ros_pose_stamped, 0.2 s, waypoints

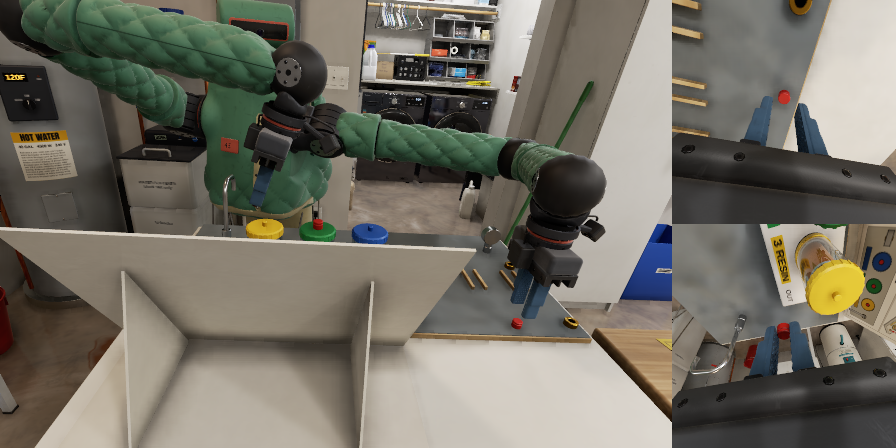R 609 269 1089, 7 -30 -95, 97 26 -1, 15. L 592 735 960, 0 0 -100, 96 26 0, 28. Base. Camera 1135 521 1314, -88 -19 -43, -24 97 6
right_pose: {position: {x: 0.6087, y: 0.2690, z: 1.0890}, orientation: {x: 0.600, y: 0.784, z: -0.101, w: 0.121}}
right_gripper: {position: 0.0149}
left_pose: {position: {x: 0.5922, y: 0.7346, z: 0.9604}, orientation: {x: -0.607, y: -0.795, z: 0.002, w: 0.002}}
left_gripper: {position: 0.0277}
base: {forward: 0.0000, left: 0.0000, turn_left: 0.000}

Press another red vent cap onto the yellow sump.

right_pose: {position: {x: 0.6614, y: 0.3069, z: 1.0989}, orientation: {x: 0.604, y: 0.782, z: -0.094, w: 0.124}}
right_gripper: {position: 0.0000}
left_pose: {position: {x: 0.5926, y: 0.7344, z: 0.9610}, orientation: {x: -0.607, y: -0.795, z: 0.000, w: -0.002}}
